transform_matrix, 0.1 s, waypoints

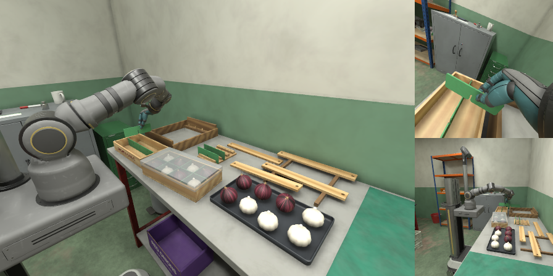R 434 344 885, -42 9 -90, 10 99 5, 0, tips 13 35 104, 17 46 105, 3 45 105. Base. Camera 43 -596 1204, 62 69 -38, 73 -68 -4
matrix: -0.903 0.102 -0.418 0.434 0.072 0.993 0.089 0.344 0.424 0.050 -0.904 0.885; gripper: 0.000; thumb: 0.013 0.035 0.104; index: 0.017 0.046 0.105; middle: 0.003 0.045 0.105
base: 0.000 0.000 0.000

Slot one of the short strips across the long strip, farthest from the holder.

matrix: -0.907 -0.011 -0.421 0.415 -0.034 0.998 0.047 0.375 0.420 0.057 -0.906 0.865; gripper: 0.001; thumb: 0.014 0.047 0.100; index: 0.017 0.038 0.102; middle: 0.004 0.041 0.103
